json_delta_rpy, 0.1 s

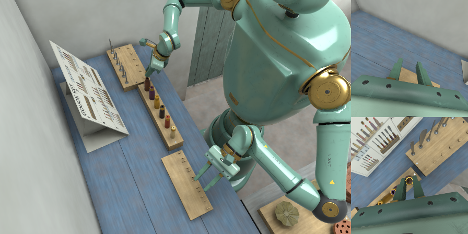R 396 -304 919, 37 -21 -91, -50 -86 -1, 18. L 438 246 964, 78 19 -60, 25 -97 1, 36. Base. Camera 688 425 1814, -28 -45 -85, -89 45 6

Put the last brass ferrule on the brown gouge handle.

{"right": {"position": {"x": -0.2, "y": 2.8, "z": 1.0}, "grip": 0.00}}
